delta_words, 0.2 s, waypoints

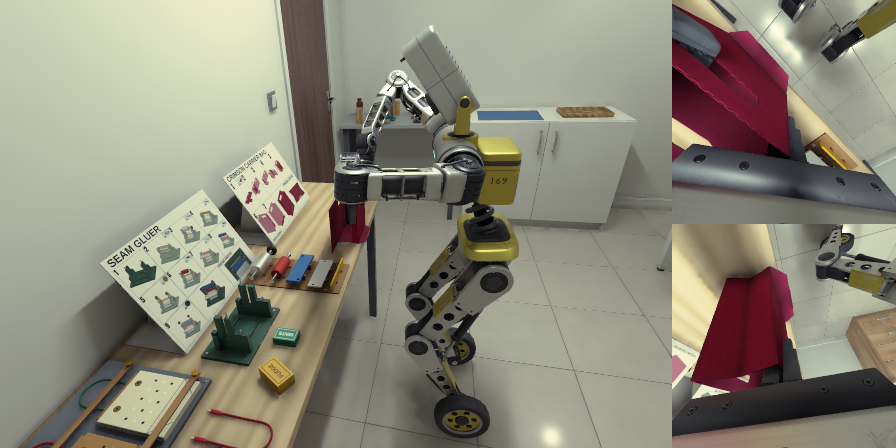R 54 572 1232, -14 86 -49, 97 1 -26, 1. L 13 603 1133, -1 100 1, 31 1 -95, 2. Base. Camera 707, -3 48 88, 100 7 0

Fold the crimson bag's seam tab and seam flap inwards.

R down 5 tipright 1 close 1 L away 12 tipnear 1 cw 41 close 2 B500500499
